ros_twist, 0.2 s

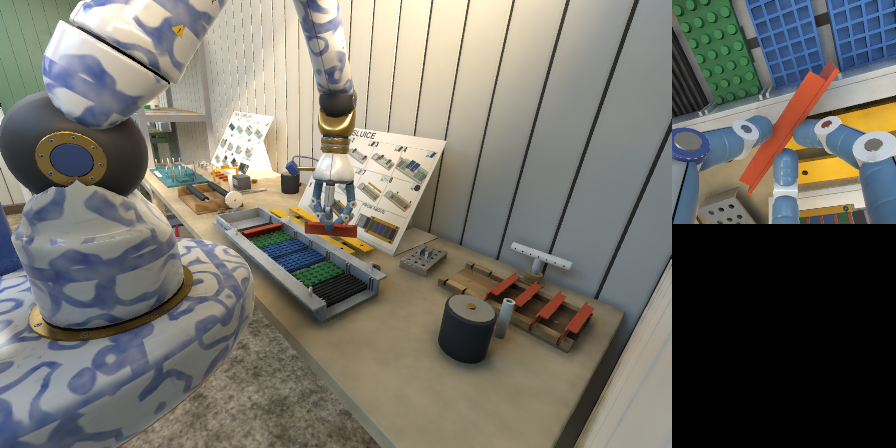R 452 89 96, -9 -8 -99, 73 68 -12, 16, tips 0 -18 147, 12 9 145, -13 9 145. Base. Camera 60 -398 348, 59 71 -38, 78 -63 4

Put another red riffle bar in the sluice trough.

twist: {linear: {x: -0.142, y: 0.201, z: -0.009}, angular: {x: 0.01, y: 0.01, z: 1.67}}
gripper: {position: 0.002}
thumb: {thumb_x: 0.000, thumb_y: 0.000, thumb_z: 0.000}
index: {index_x: 0.000, index_y: 0.000, index_z: 0.000}
middle: {middle_x: 0.000, middle_y: 0.000, middle_z: 0.000}
cmd_vel: {linear: {x: 0.000, y: 0.000}, angular: {z: 0.00}}
